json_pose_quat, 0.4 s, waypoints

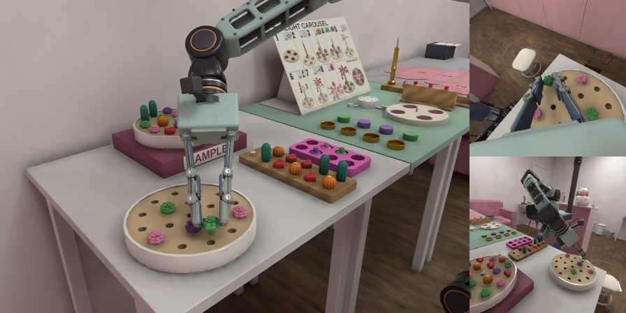R 378 473 78, -55 45 -70, 63 77 0, 25. Camera 3 754 377, 68 -60 -41, -67 -74 -2
{"arm": {"position": [0.378, 0.473, 0.078], "rotation": [0.365, -0.310, -0.868, -0.132], "gripper": 0.025}}

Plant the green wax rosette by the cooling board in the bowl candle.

{"arm": {"position": [0.378, 0.473, 0.061], "gripper": 0.021}}
